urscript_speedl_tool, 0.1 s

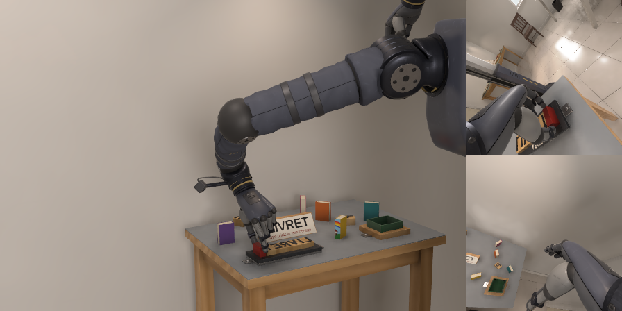R 435 38 1528, 0 100 0, -15 0 99, 96, tips 15 -12 123, 21 106 124, 4 106 125, -13 107 122, -28 104 102. L 53 497 1341, 20 98 9, -42 0 91, 27, tips 15 -17 125, 15 -73 126, 6 -44 65, -10 -42 57, -22 -41 52. Camera 1340, -1 20 98, 100 3 0

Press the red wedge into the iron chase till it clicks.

speedl(in_tool([0.000, 0.000, 0.000, 0.00, 0.00, 0.00]), a=5) # right
rq_move(0) # right
set_thumb([0.000, 0.000, 0.000]) # right
set_index([0.000, 0.000, 0.000]) # right
set_middle([0.000, 0.000, 0.000]) # right
set_ring([0.000, 0.000, 0.000]) # right
set_little([0.000, 0.000, 0.000]) # right
speedl(in_tool([0.000, 0.000, 0.000, 0.00, 0.00, 0.00]), a=5) # left
rq_move(154) # left
set_thumb([0.000, 0.010, 0.000]) # left
set_index([0.000, -0.030, 0.000]) # left
set_middle([0.000, 0.000, 0.030]) # left
set_ring([0.000, 0.010, 0.031]) # left
set_little([-0.002, 0.005, 0.025]) # left
